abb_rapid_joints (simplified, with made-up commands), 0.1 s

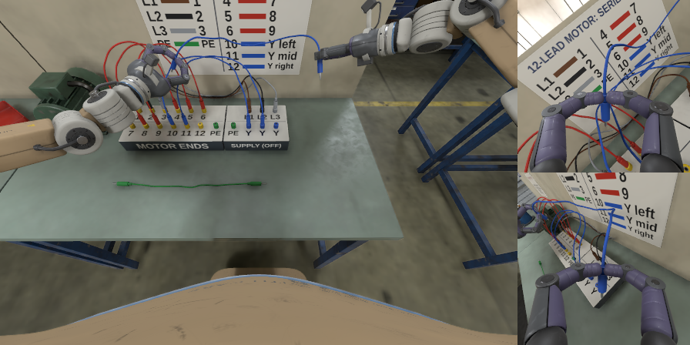R joints 82 26 -59 42 -59 19 161, 646 -156 264, 45 76 -48, 67 -64 -38, 1, tips 0 -10 130, 0 7 130. L joints 70 47 -94 93 25 -22 129, 643 214 269, 93 -38 -2, -32 -76 -57, 1, tips 0 11 129, 0 -7 129. Torso joints 509. Base. Head 0 57. Camera 92 1 564, 54 0 -84, 0 -100 0
T_ROB_R: MoveAbsJ [82.5,25.6,-58.8,42.2,-59.1,19.1,160.6], v10, fine, tool0;
T_ROB_R: g_MoveTo 0.9;
T_ROB_R: Set_thumb [0.0,-10.2,129.8];
T_ROB_R: Set_index [0.0,7.4,130.2];
T_ROB_L: MoveAbsJ [70.0,46.9,-94.4,93.4,24.6,-21.7,128.7], v10, fine, tool0;
T_ROB_L: g_MoveTo 1.0;
T_ROB_L: Set_thumb [0.0,10.7,128.9];
T_ROB_L: Set_index [0.0,-7.0,129.1];
Set_torso [508.9];
Set_base [0.0,0.0,0.0];
Set_head [0.0,57.2];

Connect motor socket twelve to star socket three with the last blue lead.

T_ROB_R: MoveAbsJ [73.7,25.4,-48.6,52.6,-56.4,6.4,162.6], v500, fine, tool0;
T_ROB_R: g_MoveTo 0.0;
T_ROB_R: Set_thumb [0.0,-3.2,125.8];
T_ROB_R: Set_index [0.0,-3.6,124.2];
T_ROB_L: MoveAbsJ [64.5,42.5,-91.3,94.5,30.1,-32.6,133.3], v300, fine, tool0;
T_ROB_L: g_MoveTo 0.0;
T_ROB_L: Set_thumb [0.0,-1.7,120.0];
T_ROB_L: Set_index [0.0,12.9,115.5];
Set_torso [510.2];
Set_base [-0.1,-0.1,0.0];
